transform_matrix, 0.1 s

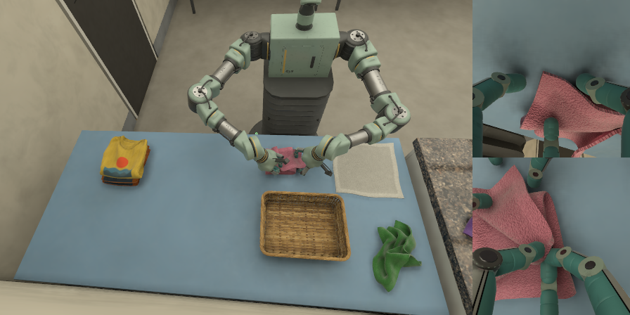R 515 -85 841, -11 47 -88, 68 -61 -41, 1, tips 0 -16 145, -1 0 144, -9 2 143. L 470 28 823, -24 -24 -94, 94 -28 -17, 60, tips 0 38 147, 33 -19 146, -33 -19 147. Base. Camera 1026 -159 1835, -49 -10 -87, -8 99 -7
right matrix: 0.722 0.684 -0.106 0.515 0.643 -0.606 0.468 -0.085 0.256 -0.406 -0.877 0.841; gripper: 0.001; thumb: 0.000 -0.016 0.145; index: -0.001 0.000 0.144; middle: -0.009 0.002 0.143
left matrix: 0.223 0.944 -0.241 0.470 0.929 -0.281 -0.242 0.028 -0.297 -0.170 -0.940 0.823; gripper: 0.060; thumb: 0.000 0.038 0.147; index: 0.033 -0.019 0.146; middle: -0.033 -0.019 0.147
base: 0.000 0.000 0.000

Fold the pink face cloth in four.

right matrix: 0.722 0.683 -0.106 0.515 0.642 -0.606 0.469 -0.085 0.256 -0.407 -0.877 0.841; gripper: 0.032; thumb: 0.000 0.012 0.127; index: -0.032 -0.018 0.109; middle: 0.021 -0.012 0.117
left matrix: 0.223 0.945 -0.241 0.471 0.929 -0.281 -0.242 0.028 -0.296 -0.170 -0.940 0.821
